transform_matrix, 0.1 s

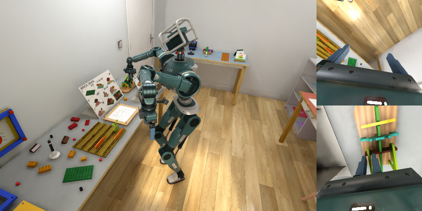R 312 -604 95, -2 2 -100, 81 -58 -3, 16. L 390 545 364, 0 0 -100, 0 100 0, 110. Base. Camera 545 1190 932, -25 -80 -55, -96 28 3
right matrix: 0.584 0.811 -0.023 0.312 0.812 -0.584 0.021 -0.604 0.004 -0.031 -1.000 0.095; gripper: 0.016
left matrix: -1.000 0.001 0.000 0.390 0.001 1.000 0.000 0.545 0.000 0.000 -1.000 0.364; gripper: 0.110
base: 0.000 0.000 0.000

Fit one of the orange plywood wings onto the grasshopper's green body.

right matrix: 0.584 0.812 -0.016 0.318 0.812 -0.583 0.026 -0.589 0.012 -0.029 -1.000 0.118; gripper: 0.024
left matrix: -1.000 0.001 0.000 0.390 0.001 1.000 0.000 0.546 0.000 0.000 -1.000 0.363
